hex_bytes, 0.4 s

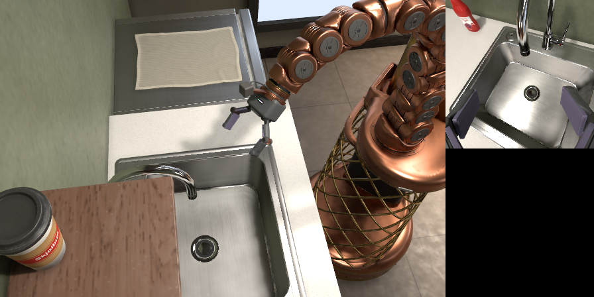R 29 854 586, -58 64 -50, -57 12 81, 96. Camera 2089, -1 83 55, 100 1 0

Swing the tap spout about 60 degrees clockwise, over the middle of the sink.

done
